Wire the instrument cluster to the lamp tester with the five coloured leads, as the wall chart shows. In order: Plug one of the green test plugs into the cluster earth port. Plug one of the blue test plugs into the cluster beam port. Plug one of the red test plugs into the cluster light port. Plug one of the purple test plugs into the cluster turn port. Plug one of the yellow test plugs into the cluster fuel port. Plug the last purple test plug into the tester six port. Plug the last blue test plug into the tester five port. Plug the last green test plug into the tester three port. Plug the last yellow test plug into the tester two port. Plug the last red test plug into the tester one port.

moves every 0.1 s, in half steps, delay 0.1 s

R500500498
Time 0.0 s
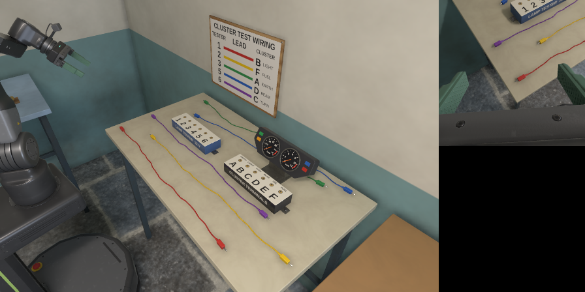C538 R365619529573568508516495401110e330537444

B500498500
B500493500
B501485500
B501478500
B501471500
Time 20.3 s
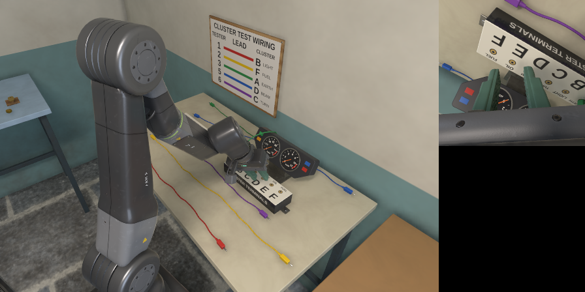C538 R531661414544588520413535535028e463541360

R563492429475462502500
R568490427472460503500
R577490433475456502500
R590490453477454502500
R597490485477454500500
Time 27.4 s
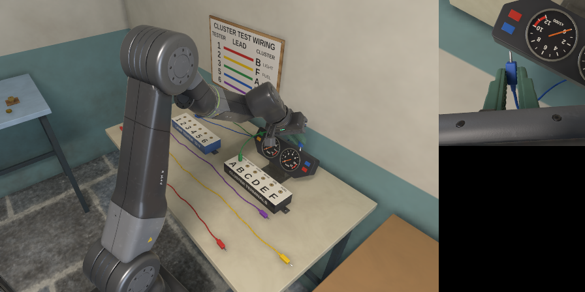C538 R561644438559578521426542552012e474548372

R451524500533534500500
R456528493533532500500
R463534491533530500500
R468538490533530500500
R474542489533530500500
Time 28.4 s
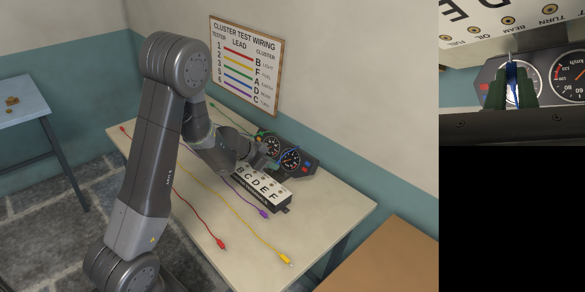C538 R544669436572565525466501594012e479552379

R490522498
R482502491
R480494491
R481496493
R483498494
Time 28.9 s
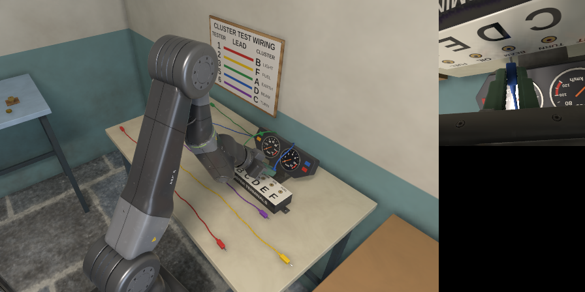C538 R541673435572564526467500594013e482555382

R485498494
hold
hold
R502496499
R504490499
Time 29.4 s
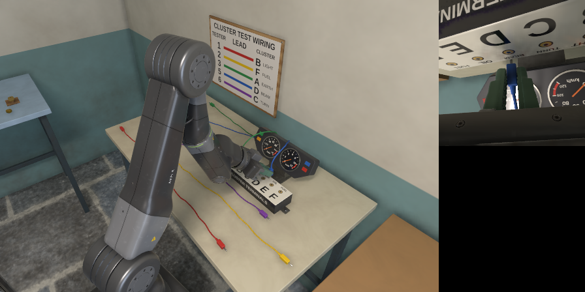C538 R539673434572564526466500594012e481554382

R502480499
R495470497
R475470492
R462476486
R466492487
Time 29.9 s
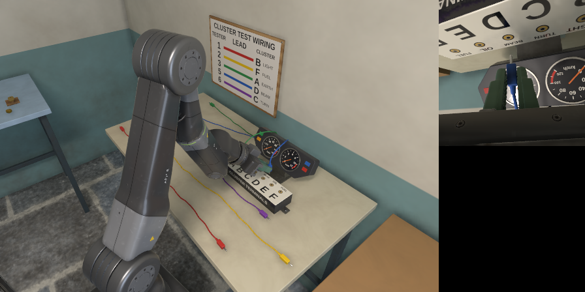C538 R536667433572564526466500594012e477551378

R480506491
R491510496
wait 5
R500498498
hold
hold
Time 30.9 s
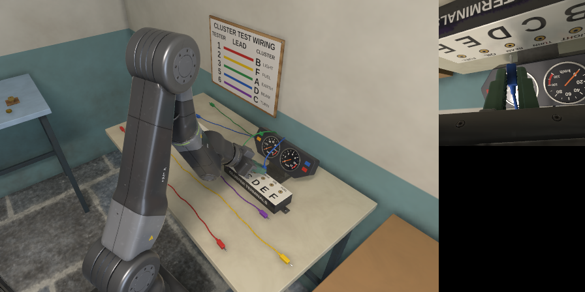C538 R533668432572564526467500594012e474550378

hold
R499500498500500498494
R499500498500500500494
R498506500499500506494
R500514500498500508500
R500518498499500506500
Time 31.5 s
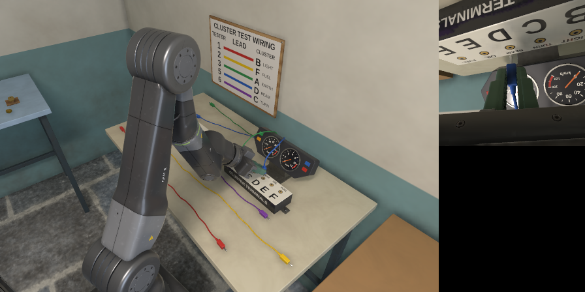C538 R533669432571566525466500594011e475550378

R499516498
R499516498
R499522498
R500526498
R500528498
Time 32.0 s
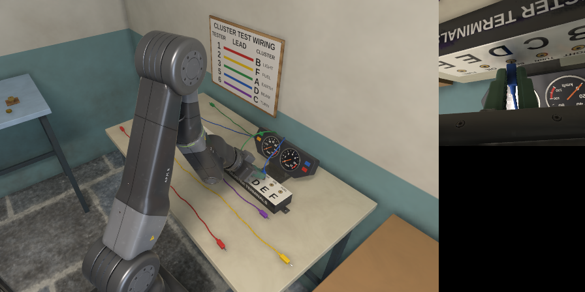C538 R533674432570567525466500594011e477552381

R500524498
R500518498
R500508498497500505500
R500500498
R500498498
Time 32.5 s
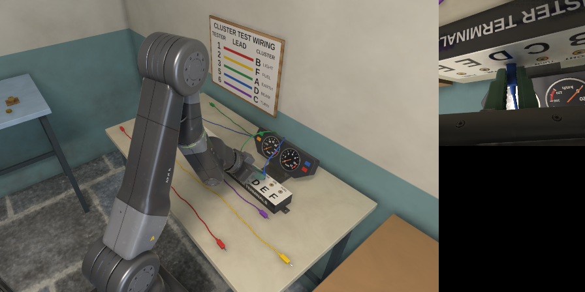C538 R533675432570567525466500594011e478553382

hold
hold
R499498498500500500510
R499498498500500500508
hold
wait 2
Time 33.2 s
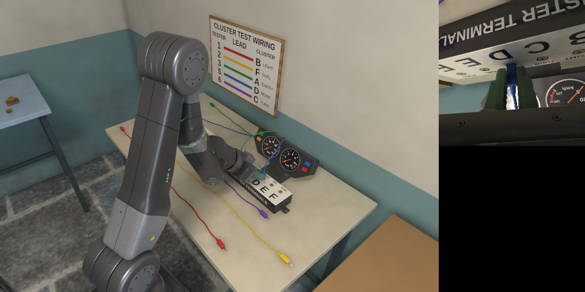C538 R533675432569568525466500594013e478553381

hold
R489488495498500500500
R468468488496498499500
R461458476484492500500
R471464460465482499500
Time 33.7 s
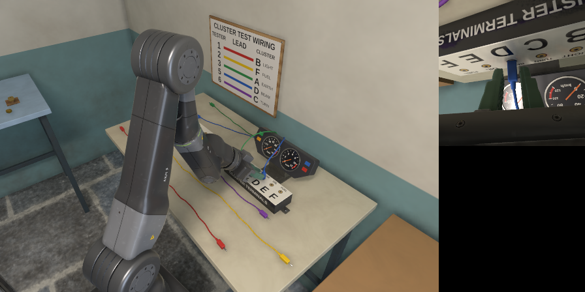C538 R530672431569568524466502594019e474551379

R482474450452472502500
R486484441443468504500
R481492437441466504500
R468498438438462507500
R460502440437460511500
